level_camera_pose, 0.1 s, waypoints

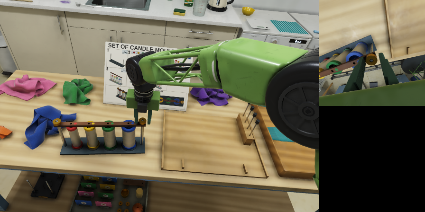R -17 610 558, 0 100 0, 100 0 -5, 37. Base. Camera 760, 5 68 73, 100 -8 0
R496652390500600500600500495037 B500500500

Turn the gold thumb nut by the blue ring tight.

R495653390500600500583500556037
